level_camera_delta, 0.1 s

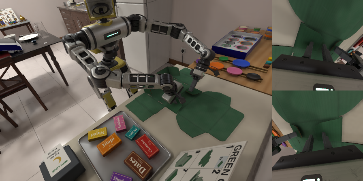R 175 569 577, 39 86 32, -67 50 -55, 30. L 277 569 657, -38 86 -32, -49 -49 -72, 30. Base. Camera 604, -6 64 77, 99 10 0

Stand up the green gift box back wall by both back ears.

R499493499500500500501 L501493501500500500501 B500500500
